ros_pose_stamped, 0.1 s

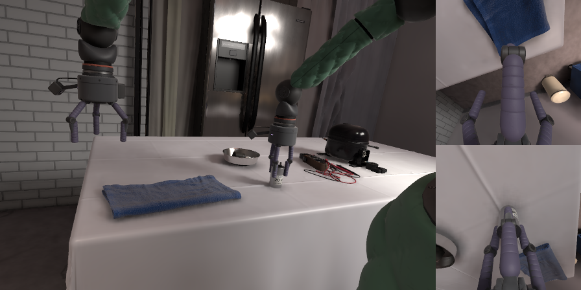R 603 -38 49, 0 0 -100, -99 -12 0, 39. L 628 470 145, 0 0 -100, -99 -12 0, 102. Camera -34 449 295, 89 -39 -22, -38 -92 9
right_pose: {position: {x: 0.6031, y: -0.0384, z: 0.0491}, orientation: {x: 0.748, y: -0.663, z: -0.001, w: 0.002}}
right_gripper: {position: 0.0394}
left_pose: {position: {x: 0.6276, y: 0.4696, z: 0.1453}, orientation: {x: -0.747, y: 0.664, z: 0.002, w: 0.000}}
left_gripper: {position: 0.1020}

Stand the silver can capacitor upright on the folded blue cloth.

right_pose: {position: {x: 0.6019, y: -0.0379, z: 0.0428}, orientation: {x: 0.748, y: -0.663, z: -0.001, w: 0.002}}
right_gripper: {position: 0.0000}
left_pose: {position: {x: 0.6271, y: 0.4696, z: 0.1456}, orientation: {x: -0.747, y: 0.665, z: 0.003, w: 0.000}}
